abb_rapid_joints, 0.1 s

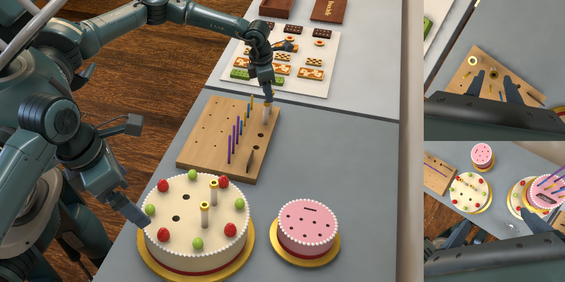R joints 125 73 -78 130 -64 96 -147, 327 -236 1250, 36 21 -91, 51 -86 0, 110. L joints 95 57 -104 71 -90 70 -155, 574 436 992, 21 4 -98, 18 -98 0, 42. Torso joints 455. Base. Camera 504 -745 1822, -6 75 -66, 100 9 0
T_ROB_R: MoveAbsJ [125.0,72.6,-77.7,129.8,-64.3,95.8,-146.6], vmax, fine, tool0;
T_ROB_R: g_MoveTo 110.0;
T_ROB_L: MoveAbsJ [94.6,56.7,-104.1,71.1,-89.9,69.8,-154.6], vmax, fine, tool0;
T_ROB_L: g_MoveTo 42.3;
Set_torso [454.5];
Set_base [0.0,0.0,0.0];

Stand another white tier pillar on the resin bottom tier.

T_ROB_L: MoveAbsJ [92.9,56.4,-104.2,70.8,-90.2,68.0,-154.4], vmax, fine, tool0;
Set_base [0.1,0.0,0.0];
